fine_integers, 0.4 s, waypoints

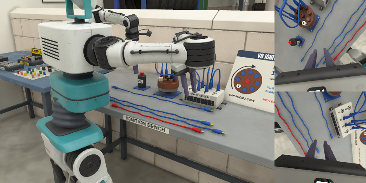R 451 -292 133, 31 1 -95, 91 -30 29, 30. L 392 34 182, 18 10 -98, -55 -81 -18, 30. Base. Camera -406 -948 521, 60 73 -34, 77 -64 -1
45133,-29209,13334,23735,17373,3843,3031,39155,3365,18162,-28519,8914,-2169,3032,0,0,0

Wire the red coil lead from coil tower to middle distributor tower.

40791,-33099,13260,19258,19857,-423,3030,32316,4062,16826,-26394,11608,2841,3032,45,14,6
